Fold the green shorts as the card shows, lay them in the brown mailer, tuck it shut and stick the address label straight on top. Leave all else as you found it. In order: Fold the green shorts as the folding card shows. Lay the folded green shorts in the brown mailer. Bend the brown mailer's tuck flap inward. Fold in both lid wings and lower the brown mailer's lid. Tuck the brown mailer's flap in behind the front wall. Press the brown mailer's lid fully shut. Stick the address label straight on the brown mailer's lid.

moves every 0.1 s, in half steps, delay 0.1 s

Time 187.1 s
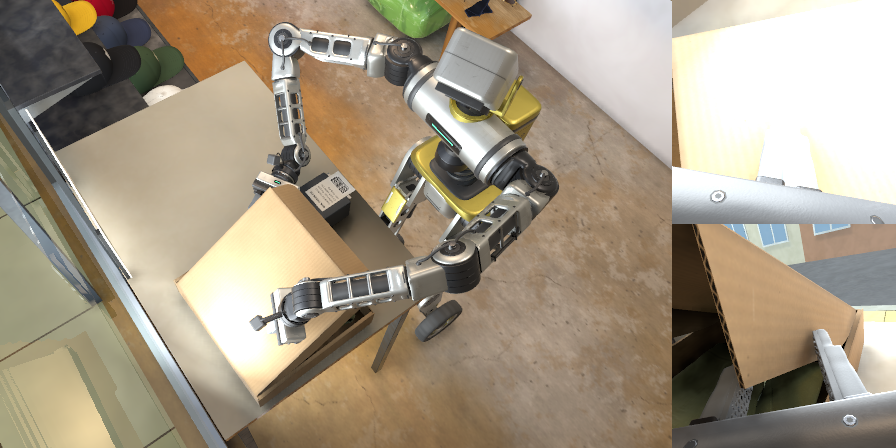C561 R468812418459506409409500541048e484768527 L480813352462593501480490597000e570745363

L502506501
hold
hold
hold
R502500501502502501500
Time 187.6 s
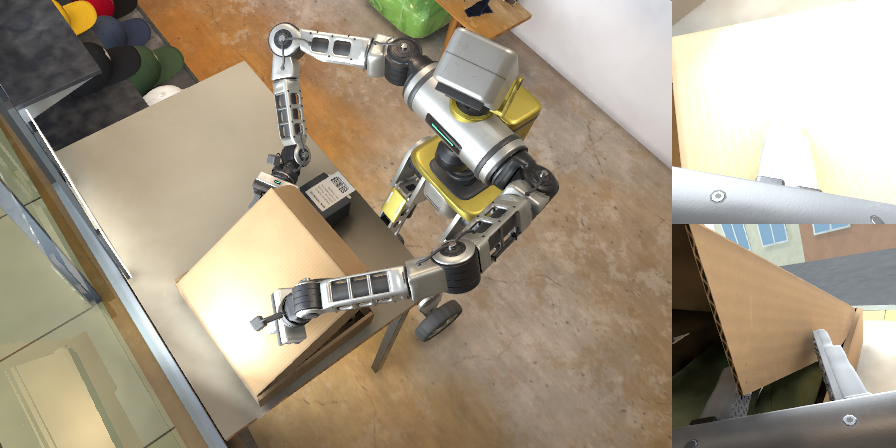C561 R468813418459506409409500541048e484769528 L481813352462593501480490597000e570745363

R505500504
R510500508503502499500
R511502512503504499500
R514500514503506499500
R517502517503506499500
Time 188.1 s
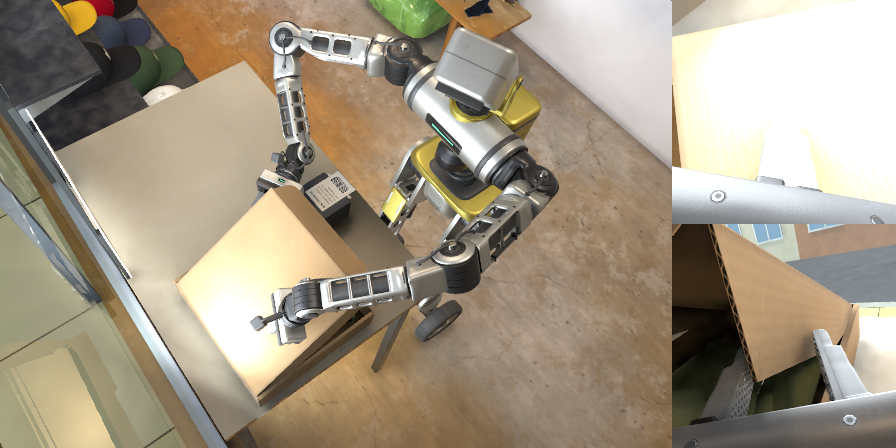C561 R470813420457508410410500543048e485768529 L481813352462593501480490597000e570745363

R519500517503506499500
R521502518503508499500
R522502516503508497500
R522500516505508498500e506510513
R519500517505508498500e505508515
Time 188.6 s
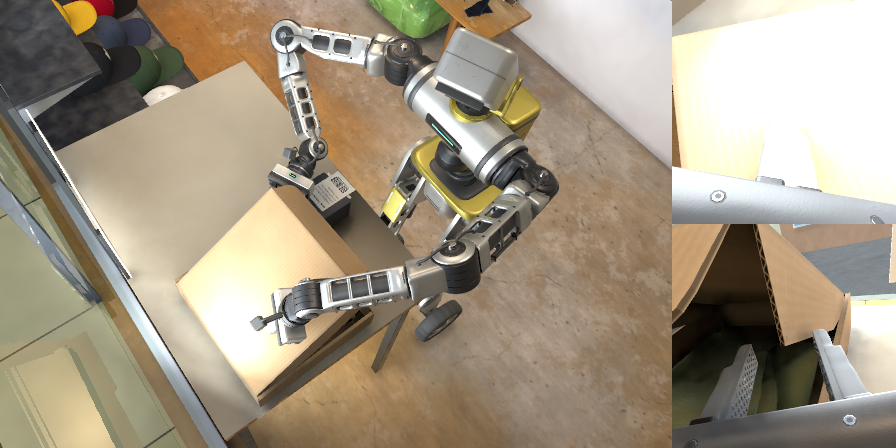C561 R476813425451512414413500549048e485769531 L481813352462593501480490597000e570745363

R521502518506508496500
R525502513508510494500
R526500509511512493503 L502502501
R531500502512512491500
R537502498512512489503
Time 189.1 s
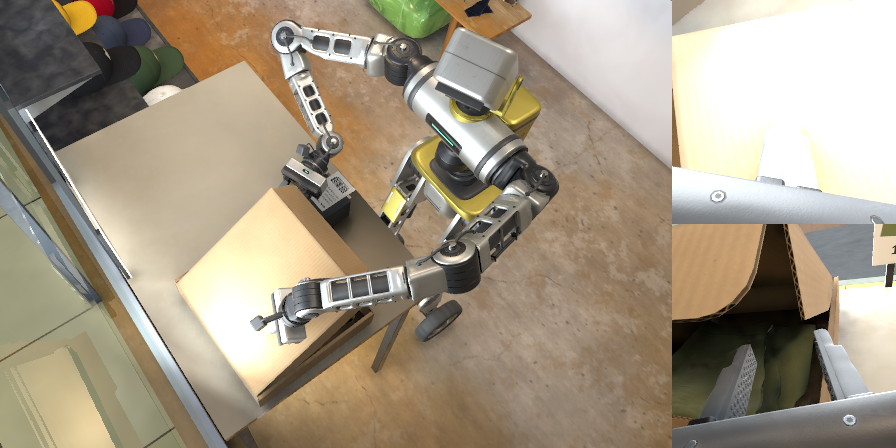C561 R483814429444521420418500558051e486770531 L481813352462593501480490597000e570745363

R541502493515512488500
R541502491517512489500
R544502490517512487500
R544502488515512486505 L502504501
R544500488516510484500 L502506501
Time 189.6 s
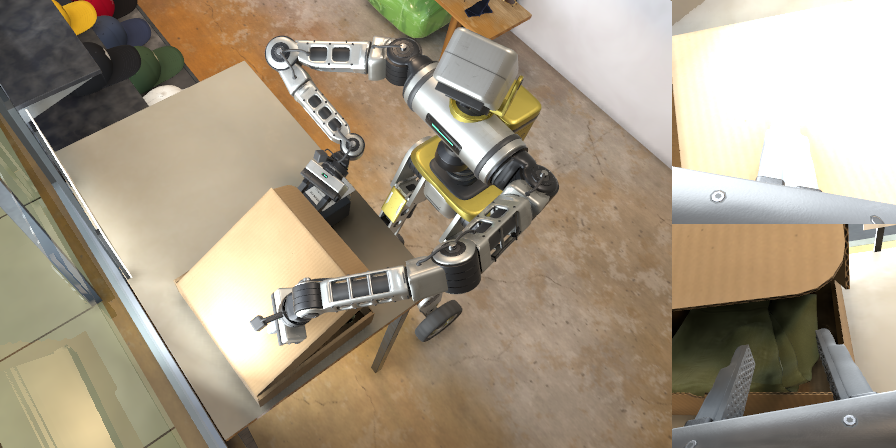C561 R494814427439539431425500566058e482771518 L481813352462593501480490597000e571745363

R544498488516510484503e496494427 L502508501
R549496488516510484500e499496423 L503510503
R551494486517508483503 L503510503
R554494485517508483500 L504510501
R553494483516508484503 L506510502
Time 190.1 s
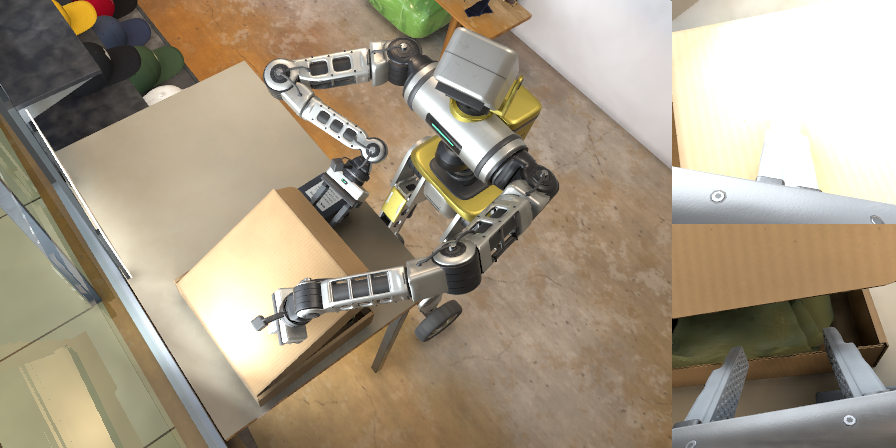C561 R507813423441557444431500573063e482771498 L481814352462593501480490597000e571745363

R552494480516506484500 L504512501
R548494479514506484503 L504512501
R542496477512504485500e517490445 L504512501
R535498472511504487500e517472447 L504514501
R527500471510504489500e517464453 L504512501
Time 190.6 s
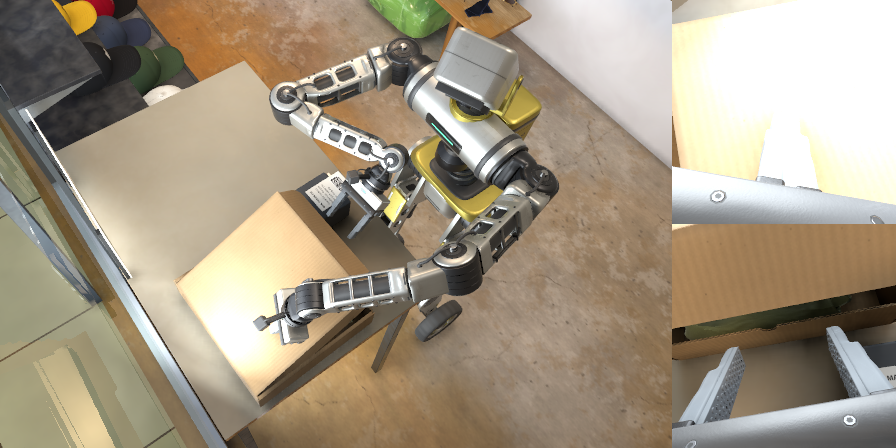C561 R520812417447572455435500576069e487771480 L482817353462593501480490597000e571746362

R523502472508502488500e514468465 L504512501
R519502471508502490500e509482474 L502512501
R515502469507502492500 L502512501
R511502468505502491500 L502510501
R507502468505502493500 L503510499
